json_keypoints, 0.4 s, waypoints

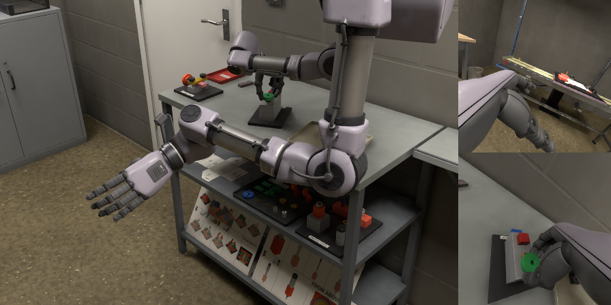R 453 -376 104, 0 0 -100, -47 -88 0, 36, tips 15 19 125, 23 71 125, 5 70 126, -12 43 56, -28 40 51. L 492 392 176, 81 27 -51, 24 -96 -12, 96, tips 15 12 123, 26 -105 124, 5 -106 125, -16 -106 122, -40 -102 103. Base. Camera -154 1020 734, 42 -76 -49, -89 -46 -4
{"right": {"points": [453.2, -375.9, 224.3, 466.0, -351.4, 104.2, 439.5, -401.3, 104.5], "thumb": [15.0, 19.1, 124.6], "index": [22.6, 70.7, 125.1], "middle": [5.0, 70.4, 125.6], "ring": [-11.8, 43.4, 55.8], "little": [-27.8, 40.5, 50.7]}, "left": {"points": [394.1, 359.3, 238.0, 505.7, 335.7, 169.2, 478.0, 447.4, 183.6], "thumb": [15.0, 12.0, 123.1], "index": [25.9, -105.4, 124.4], "middle": [5.0, -106.2, 125.3], "ring": [-16.1, -106.4, 121.7], "little": [-39.7, -102.0, 103.2]}, "base": [0.0, 0.0, 0.000]}

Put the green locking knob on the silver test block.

{"right": {"points": [453.4, -376.9, 222.8, 452.7, -346.3, 102.9, 452.2, -406.9, 102.8], "thumb": [15.2, 17.2, 124.5], "index": [22.7, 73.4, 125.2], "middle": [5.0, 73.1, 125.6], "ring": [-11.7, 43.5, 55.8], "little": [-27.6, 40.6, 50.7]}, "left": {"points": [394.0, 359.2, 237.9, 505.6, 335.6, 169.1, 478.0, 447.3, 183.6]}, "base": [0.2, 0.0, 0.000]}
